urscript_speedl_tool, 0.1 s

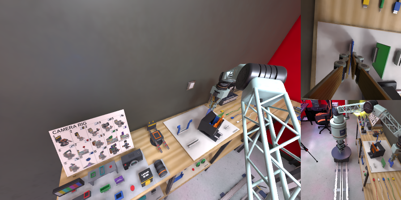R 634 705 808, 0 100 0, 47 0 -88, 3. Base. Camera 815, 0 60 80, 100 0 0

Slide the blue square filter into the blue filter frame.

speedl(in_tool([0.000, -0.001, -0.060, 0.00, 0.00, 0.00]), a=5)
rq_move(255)
set_base([0.000, 0.000, 0.00])
